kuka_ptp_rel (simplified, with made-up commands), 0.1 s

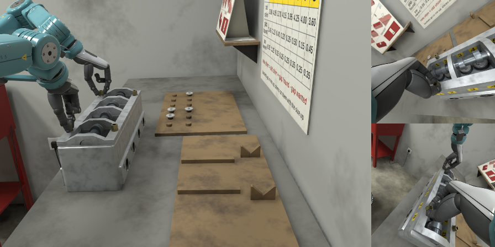R joints 128 38 -103 102 121 -54 -20, 496 -67 149, 0 -1 -100, 21 98 -1, 1, tips 13 35 124, 16 58 125, 7 44 68. L joints 144 44 -119 118 79 -76 89, 536 218 150, 0 0 -100, -95 -31 0, 2, tips 16 -35 124, 16 -58 125, 7 -44 69. Torso joints 204. Base. Camera 702 -809 430, 9 92 -38, 99 -12 -4

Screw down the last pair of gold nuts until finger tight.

R: PTP_REL {A1 5.20, A2 -1.17, A3 -5.29, A4 3.56, A5 -6.26, A6 3.56, A7 15.29}
R: GRIP(0.0)
R: SET_index({index_x 0.0, index_y 0.9, index_z 0.5})
R: SET_middle({middle_x 0.0, middle_y 0.0, middle_z -0.9})
L: PTP_REL {A1 -0.91, A2 3.06, A3 0.74, A4 -0.47, A5 1.82, A6 4.89, A7 -11.86}
L: GRIP(0.0)
L: SET_middle({middle_x 0.0, middle_y -0.1, middle_z -1.4})
